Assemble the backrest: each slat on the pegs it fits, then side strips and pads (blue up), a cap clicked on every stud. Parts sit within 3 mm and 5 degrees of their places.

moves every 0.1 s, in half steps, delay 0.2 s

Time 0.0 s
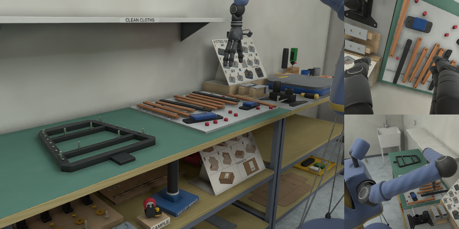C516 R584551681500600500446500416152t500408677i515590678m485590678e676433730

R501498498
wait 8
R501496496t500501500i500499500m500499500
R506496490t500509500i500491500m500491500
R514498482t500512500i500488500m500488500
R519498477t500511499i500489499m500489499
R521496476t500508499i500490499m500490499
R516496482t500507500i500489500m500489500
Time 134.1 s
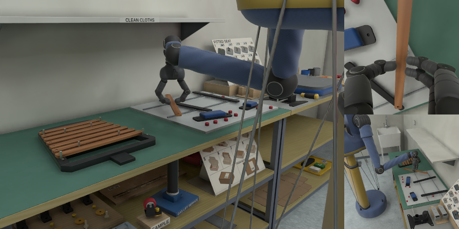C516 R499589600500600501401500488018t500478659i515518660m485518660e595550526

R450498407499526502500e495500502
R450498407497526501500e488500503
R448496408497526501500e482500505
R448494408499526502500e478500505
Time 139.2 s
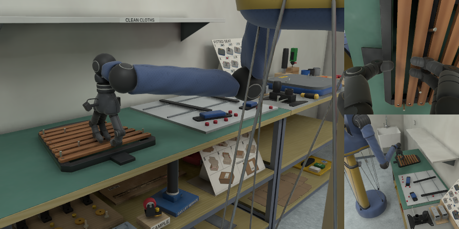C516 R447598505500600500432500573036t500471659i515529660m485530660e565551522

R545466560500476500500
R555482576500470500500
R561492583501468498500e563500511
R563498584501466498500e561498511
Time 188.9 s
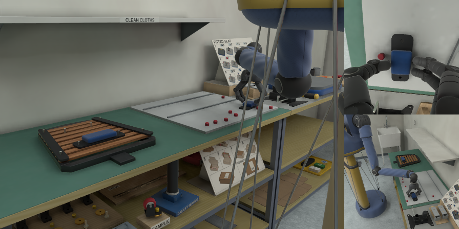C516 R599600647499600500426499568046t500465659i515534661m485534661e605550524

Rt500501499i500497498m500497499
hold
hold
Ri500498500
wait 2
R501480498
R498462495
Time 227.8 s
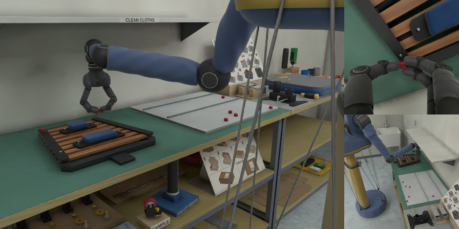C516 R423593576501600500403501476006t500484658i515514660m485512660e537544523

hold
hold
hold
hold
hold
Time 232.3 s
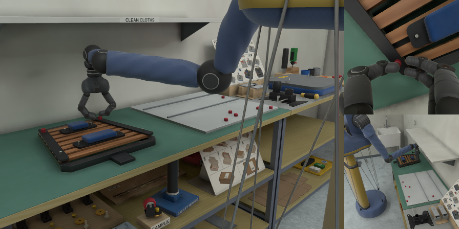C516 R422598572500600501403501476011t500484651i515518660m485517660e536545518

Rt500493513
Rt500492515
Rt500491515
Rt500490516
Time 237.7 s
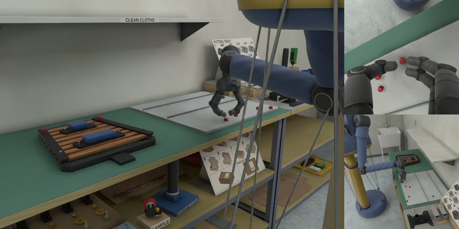C516 R560600588500600500403500476018t500479659i515520660m485519660e619552478

R501516498e499500506
R501512498e497500505
R501506498e494502504
R501502498e495502502
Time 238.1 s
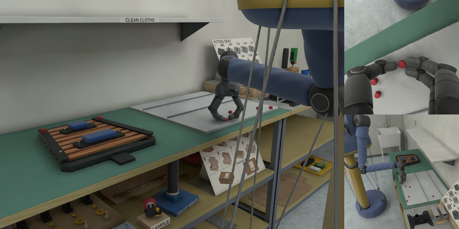C516 R560605587500600500403500476018t500479659i515520660m485519660e617552477

Re493502501
hold
Rt500504501i500496501m500497501
R501500498m500496501
Rt500504500i500496500m500495500
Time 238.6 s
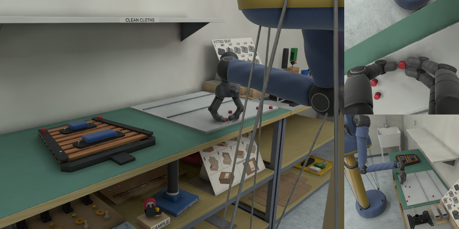C516 R560606587500600500403500476018t500479658i515519660m485519660e617552477

R501500498t500504500i500495500m500495500
Ri500495500m500495500
Rt500498500i500501500m500495500
Rt500499500i500499500m500500501
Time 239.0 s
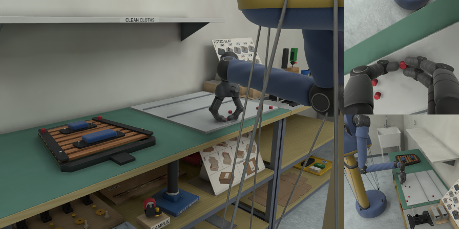C516 R560606588500600500403500476008t500484659i515515660m485514660e617552478

Rt500501499i500499499m500500499
Rt500504498i500497499m500500499
hold
Rt500503499
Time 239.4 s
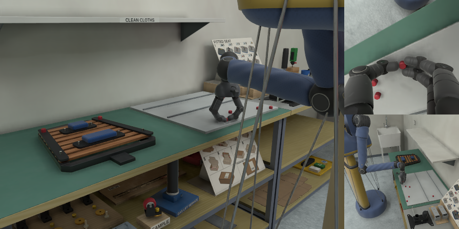C516 R560606588500600500403500476007t500483658i515514660m485512660e617552478

R501496498m500499500
R502482496
R500466496
R494448493e533492528
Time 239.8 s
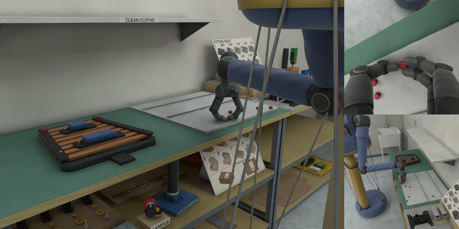C516 R560605587500600500403500476006t500484658i515514660m485512660e617552478

R485438489e539490535
R467442476e534490536
R446454460e525492531
R428472447e512496526
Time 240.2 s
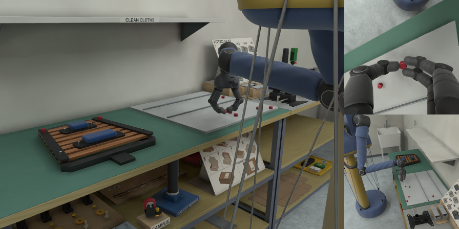C516 R558594586501600500403501476006t500484658i515514660m485512660e625550483

R417488442e499500522
R411498439e488502521
R409498438e483504523
R409498438498500504500e476508524
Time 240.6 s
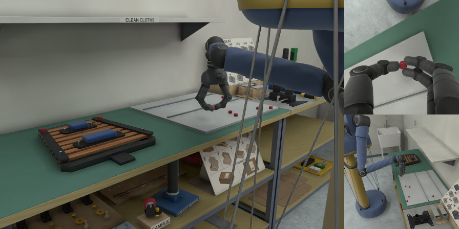C516 R542590574501600501403502476006t500484658i515514660m485512660e631548490

R411496439e470510526
R410496437e464510525
R410498437e457510526
R410498437
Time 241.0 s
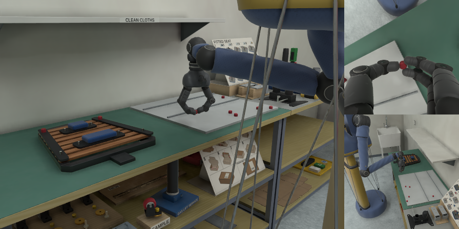C516 R522590561501600501403501476006t500484658i515514660m485512660e629548498

R409496438
R409496438
R409496438
R410496437e432514515
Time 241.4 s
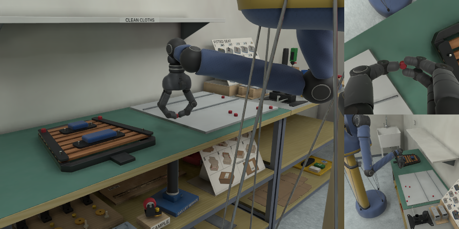C516 R503590548501600501403501476006t500484658i515514660m485512660e621550507

R410496437e428512513
R412496437e422512506
R410496437e419512498
R410496437e417510493
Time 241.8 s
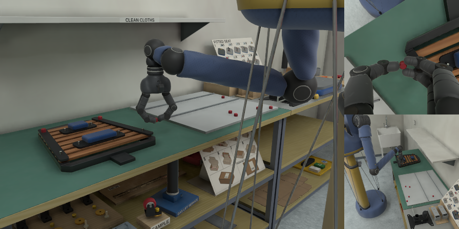C516 R484590534501600501403501476006t500484658i515514660m485512660e607552514

R410496437e415508489
R410496437e414506485
R410496437e414506480
R412496437e413504478
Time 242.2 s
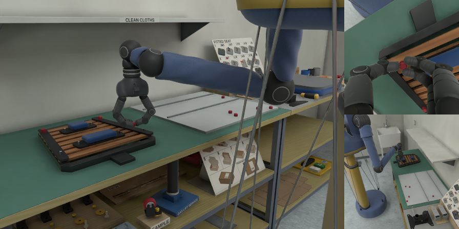C516 R464590521501600501403501476006t500484658i515514660m485512660e589553516

R412496437e415500474
R412496437e415496470
R414496438t500502500i500497499m500498499e416494468
R415496437e416494463
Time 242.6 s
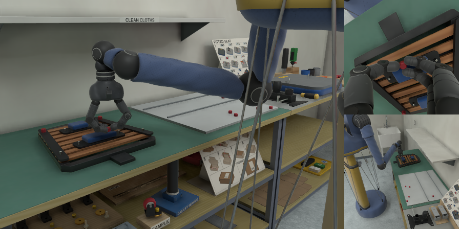C516 R444590507501600501403501476006t500484658i515514660m485512660e570554513

R415496437e416490462
R419496441e423488462
R428498447e431488459
R441504455e445490461
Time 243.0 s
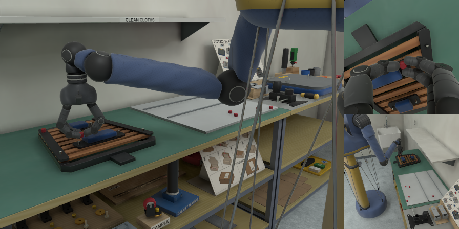C516 R425590494501600501403501476006t500484659i515514660m485512660e550552507

R456508467e460490466
R472512479e478494472
R488514488e492498479
R496510494e497502488
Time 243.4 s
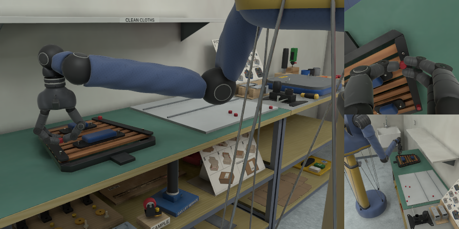C516 R413591486501600500403501476006t500484659i515514660m485512660e537549500

hold
hold
hold
hold
hold
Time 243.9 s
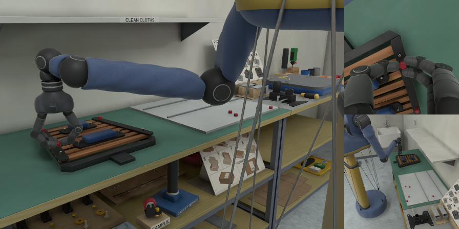C516 R412594485500600500403500476006t500484659i515514660m485512660e536549497

hold
R503498497
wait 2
R501496498
hold
R502498496
R509500489
R515502483
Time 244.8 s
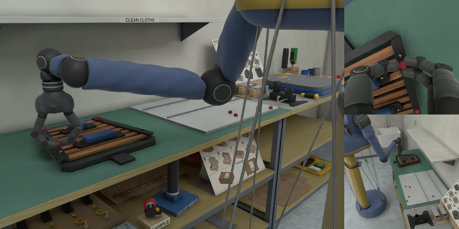C516 R412593485500600500403500476006t500484659i515514660m485512660e537549498

R515504481
R511508485
R506510492
R502510496
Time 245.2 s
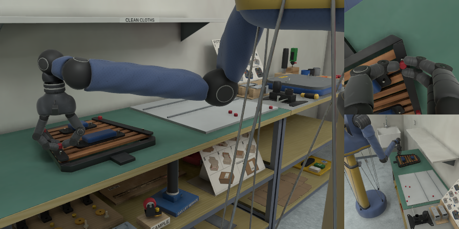C516 R414595482500600500403500476006t500484659i515514660m485512660e539550497

R501510498
R501510498
R501506498
hold
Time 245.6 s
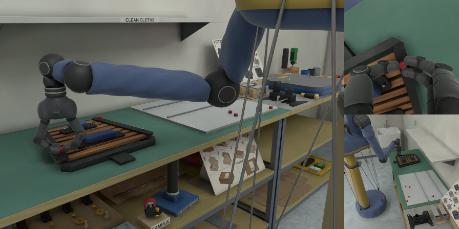C516 R415597481500600500403500476006t500484659i515514660m485512660e540550496

hold
hold
Rt500501500i500499500m500499500
Rt500499500i500501500m500501500
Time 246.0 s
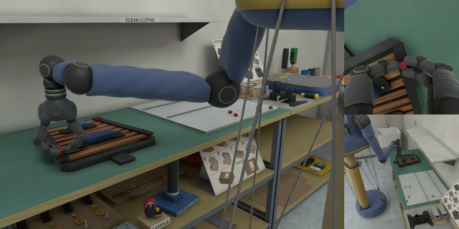C516 R415598481500600500403500476006t500484659i515514660m485512660e540550495

Rt500498500i500502500m500502500
Rt500497500i500503500m500504500
Rm500503500
hold
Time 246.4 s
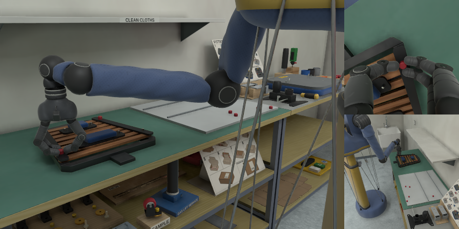C516 R415598481500600500403500476008t500483659i515515660m485513660e540550495

Rm500502500
R502496496
R502484496
R501472498m500501500
R491472496
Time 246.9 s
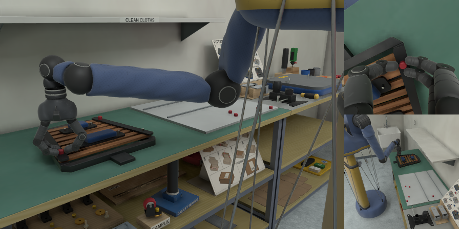C516 R415598481500600500403500476013t500481659i515517660m485517660e540550495

R481478493
R482494492
R487510494
R495520496
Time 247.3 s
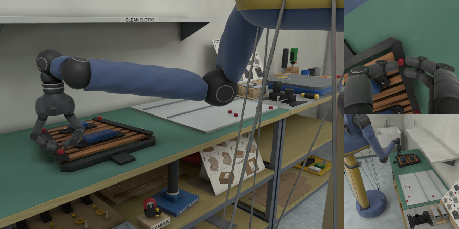C516 R413593480500600500403500476014t500481659i515517660m485517660e537549497

R499522497
R501526498
R503532499
R503536497t500496505
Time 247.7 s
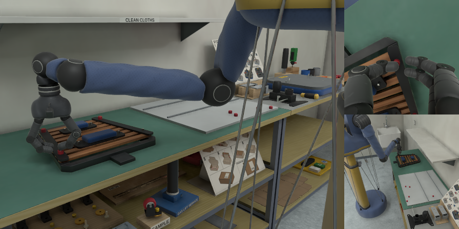C516 R411596480500600500403500476012t500483656i515517660m485517660e536549494

R501538498t500495508
R501538498t500494511
Rt500493513
Rt500492514
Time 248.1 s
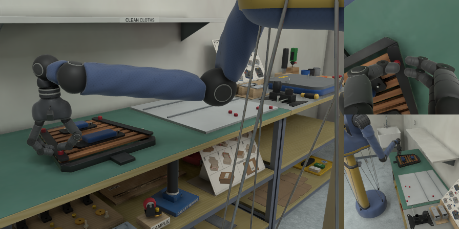C516 R411598480501600500403501476010t500484650i515517660m485517660e535549493

Rt500491515
Rt500490516
Rt500489517
R501538498t500488517
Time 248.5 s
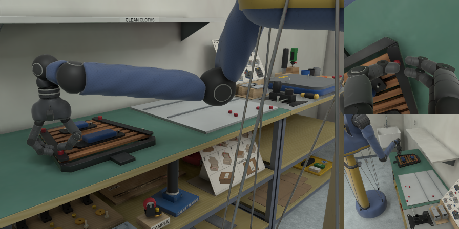C516 R411598480501600501403501476010t500484651i515517660m485517660e535549494

Rt500487518
R501538498t500485516i500502500m500502500
R501526498t500484516
R503510499t500483515i500502500
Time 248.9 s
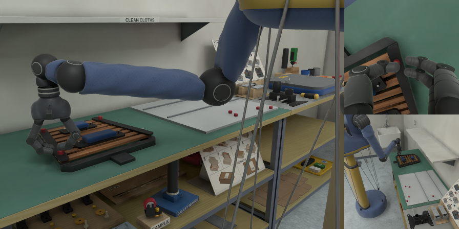C516 R411597480501600501403501476010t500484654i515517660m485517660e535548494

R506488501t500482514
R515470505
R542466524t500485507e534506531
R567474542t500499498e556510541
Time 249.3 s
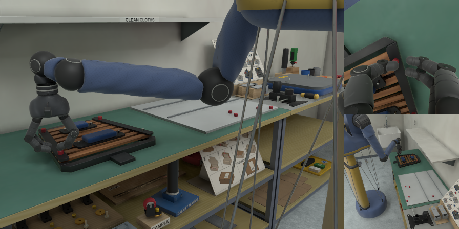C516 R410594480501600501403501476017t500480663i515519660m485519660e534548495

R581486555t500510491e572514540
R584494561t500512490e578516536
R585498563e579514534
R585500563t500504496e581510531
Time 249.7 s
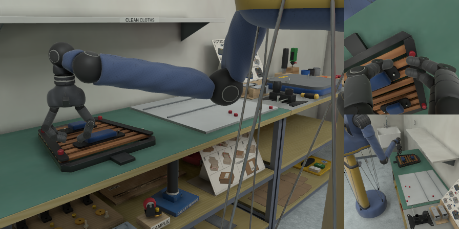C516 R422589489499600500403500476026t500470666i515519660m485519660e546551504

R587500564e581506529
R587500564e583504525
R587500564e581504520
R587500564e580502517
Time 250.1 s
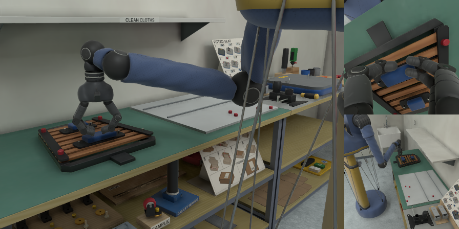C516 R441589503499600500403499476018t500479659i515519660m485519660e565553511

R586500562e579498514
R585500563e577496509
R585500563e577496505
R586498562e574494501
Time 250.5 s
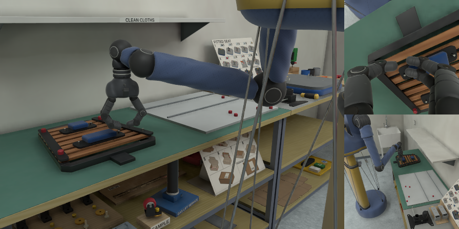C516 R461589518499600500403499476017t500479658i515519660m485519660e584554514

R586498562e572494496
R587500564e570492491
R587500564e566492486
R585500563e561492482
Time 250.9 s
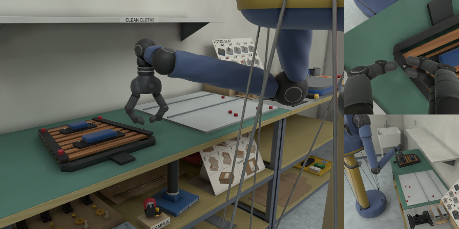C516 R480589532499600500403499476017t500479658i515519660m485519660e601553513

R585498563e556492479
R585498563e550490477
R585498563e546492473
R585500563e538494471
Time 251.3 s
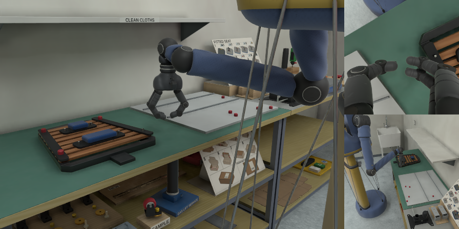C516 R499589547499600499403499476017t500479658i515519660m485519660e615551507

R585500563e532494473
R585500563e526494472
R585500563e519496473
R585498563e513498477
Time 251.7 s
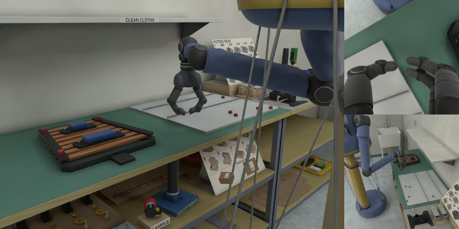C516 R518589562499600499403499476017t500479658i515519660m485519660e623550499

R585500563e507500479
R585500563e502500486
R585500563e498502490
R585498563e495502496
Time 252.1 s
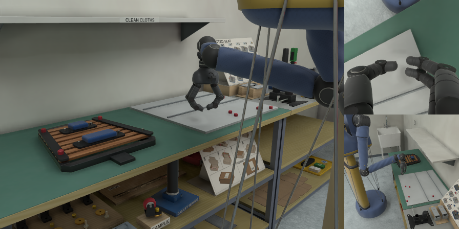C516 R537589577499600499403499476017t500479658i515519660m485519660e626550492

R585498563e492502503
R583500563e490502508
R578502560e486504511
R572506555e485504513
